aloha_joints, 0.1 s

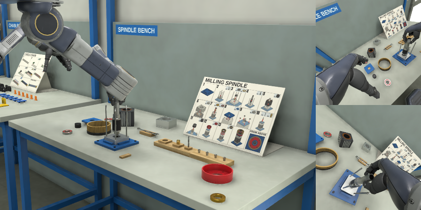R joints 15 52 -76 89 18 -84 65, 526 -2 1038, 0 0 -100, 100 -1 0, 16, tips 15 31 124, 24 62 125, 6 62 125, -10 43 56, -22 42 51. L joints 72 49 -45 94 72 -95 -10, 462 351 1154, -8 -33 -94, -97 25 0, 96, tips 15 12 123, 21 -106 124, 4 -106 125, -13 -107 122, -28 -104 102. Torso joints 750. Base. Camera -476 -1217 1382, 70 68 -22, 70 -72 1
[1.257, 0.850, -0.788, 1.632, 1.250, -1.654, -0.167, 1.00, 0.015, 0.012, 0.123, 0.021, -0.106, 0.124, 0.004, -0.106, 0.125, -0.013, -0.107, 0.122, -0.028, -0.104, 0.102, 0.266, 0.911, -1.333, 1.550, 0.307, -1.465, 1.126, 0.17, 0.015, 0.031, 0.124, 0.024, 0.062, 0.125, 0.006, 0.062, 0.125, -0.010, 0.043, 0.056, -0.022, 0.042, 0.051, 0.750, 0.000, 0.000, 0.000]

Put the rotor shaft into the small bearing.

[1.259, 0.848, -0.789, 1.634, 1.249, -1.654, -0.169, 1.00, 0.015, 0.012, 0.123, 0.021, -0.106, 0.124, 0.004, -0.106, 0.125, -0.013, -0.107, 0.122, -0.028, -0.104, 0.102, 0.271, 0.911, -1.344, 1.549, 0.307, -1.458, 1.132, 0.01, 0.018, 0.057, 0.113, 0.021, 0.047, 0.120, 0.005, 0.048, 0.118, -0.010, 0.043, 0.055, -0.021, 0.041, 0.051, 0.750, 0.000, 0.000, 0.000]
